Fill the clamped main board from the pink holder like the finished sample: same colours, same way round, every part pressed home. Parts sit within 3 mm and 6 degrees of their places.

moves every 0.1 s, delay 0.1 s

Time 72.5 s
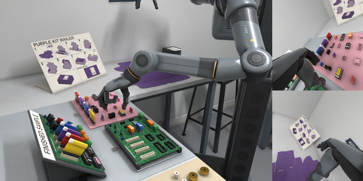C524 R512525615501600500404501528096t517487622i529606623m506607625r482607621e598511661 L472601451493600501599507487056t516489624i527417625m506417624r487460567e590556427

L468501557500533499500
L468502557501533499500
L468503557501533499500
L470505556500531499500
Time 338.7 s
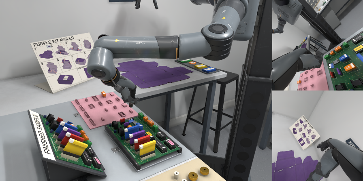C524 R512525615501600500404501528096t517487622i529606623m506607625r482607621e598511661 L483596441486597519428503431000t546428587i525435628m506447600r486445604e555536423

Lt489511495i500503499m500502493
Lt492505494i500497501m500500495r500500494
L501499498499498498500t492506496i501493502m500500496r500500495
L501498495497495493500t493505494
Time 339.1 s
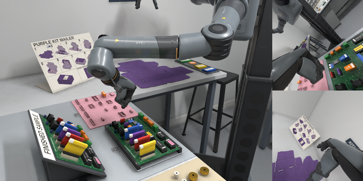C524 R512525615501600500404501528096t517487622i529606623m506607625r482607621e598511661 L483596441486597519428503431000t535451587i523461620m506456577r487460571e555536423

L501503492495492488500t493506495i501488505
L502515490493490483500t493506496i501487506e478500513
L502522490494490484500e477500514
L501520493497494491500t494505495
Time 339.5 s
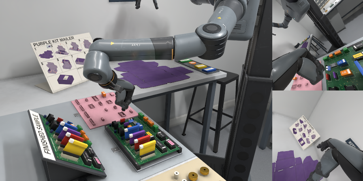C524 R512525615501600500404501528096t517487622i529606623m506607625r482607621e598511661 L484599437501599512437510423000t535453587i522466617m506456575r487460567e550536426

L501515497499498497500t494506495
L501509499i501485507
L500504499t494506495
L500502500t494505495i501485507
